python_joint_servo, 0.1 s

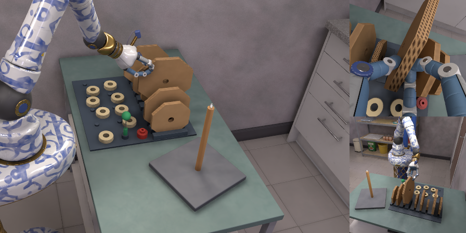R joints -31 31 12 120 -112 41 -114, 556 251 236, 80 -3 -60, -18 -97 -19, 9, tips 0 -19 147, 9 6 144, -3 6 145. Torso joints 580. Base. Camera 43 -947 1091, 37 68 -63, 91 -39 11
arm.servo_j([-0.543, 0.542, 0.206, 2.099, -1.958, 0.716, -1.985])
arm.gripper.move(0.009)
arm.move_thumb(0.000, -0.019, 0.147)
arm.move_index(0.009, 0.006, 0.144)
arm.move_middle(-0.003, 0.006, 0.145)
torso.move(0.580)
base.move(0.000, 0.000, 0.000)

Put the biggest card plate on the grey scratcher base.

arm.servo_j([-0.518, 0.516, 0.213, 2.175, -2.088, 0.809, -1.736])
arm.gripper.move(0.000)
arm.move_thumb(0.000, -0.001, 0.138)
arm.move_index(0.000, -0.003, 0.137)
arm.move_middle(0.008, -0.010, 0.134)
